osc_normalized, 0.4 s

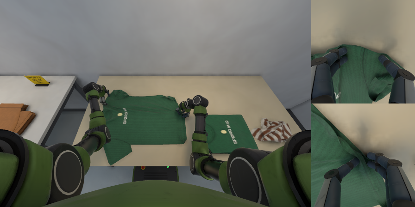R 502 -210 817, 0 1 -100, -39 -92 -1, 18, tips 0 -17 145, 12 18 147, -12 17 146. L 646 427 819, -1 0 -100, 100 -8 -1, 74, tips 0 46 145, 12 -45 147, -12 -45 147. Base. Head 0 57. Camera 102 1 1606, 54 0 -84, 0 -100 0

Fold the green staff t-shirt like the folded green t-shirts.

[0.002, 0.042, 0.150, 0.002, 0.003, -0.014, 0.55, 0.000, -0.050, 0.009, 0.000, 0.014, 0.005, 0.000, 0.014, -0.001, -0.003, -0.021, 0.148, 0.000, 0.000, 0.000, -0.15, 0.000, 0.000, 0.000, 0.000, 0.008, 0.000, 0.000, 0.000, 0.000, 0.000, 0.000, 0.000, 0.000, 0.000]
